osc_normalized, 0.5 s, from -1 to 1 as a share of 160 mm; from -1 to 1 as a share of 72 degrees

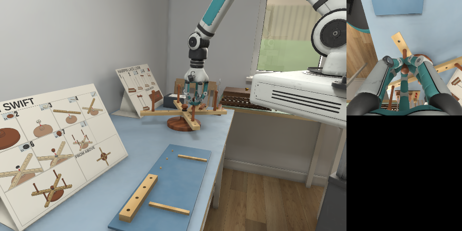R 546 69 176, 2 -1 -100, 95 -31 2, 13, tips 0 -13 147, 13 -4 147, 9 13 147, -8 12 147, -12 -4 147. Camera -209 736 428, 77 -56 -31, -58 -81 4

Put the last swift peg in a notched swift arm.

[0.000, -0.004, 0.088, 0.000, 0.000, 0.000, 0.49, 0.000, -0.097, -0.002, 0.099, -0.032, 0.003, 0.057, 0.075, 0.001, -0.051, 0.073, -0.002, -0.098, -0.036, 0.000]
